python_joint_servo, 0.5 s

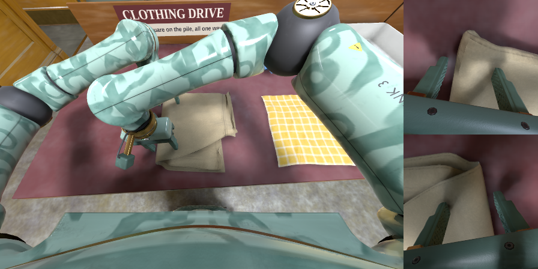R joints 112 -15 -102 94 128 -100 135, 358 116 24, 1 -12 -99, -4 99 -12, 62. L joints 84 32 -69 98 115 -117 -78, 543 127 19, 1 -11 -99, 3 -99 11, 62. Torso joints 193. Base. Head 0 62. Camera 198 0 405, 47 0 -88, 0 -100 0
right.servo_j([1.949, -0.255, -1.774, 1.632, 2.229, -1.752, 2.364])
right.gripper.move(0.062)
left.servo_j([1.472, 0.563, -1.208, 1.716, 2.012, -2.042, -1.353])
left.gripper.move(0.062)
torso.move(0.193)
base.move(0.000, 0.000, 0.000)
head.move(0.001, 1.083)

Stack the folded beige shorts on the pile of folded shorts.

right.servo_j([1.933, -0.256, -1.785, 1.627, 2.211, -1.744, 2.358])
left.servo_j([1.461, 0.559, -1.208, 1.711, 1.997, -2.034, -1.360])
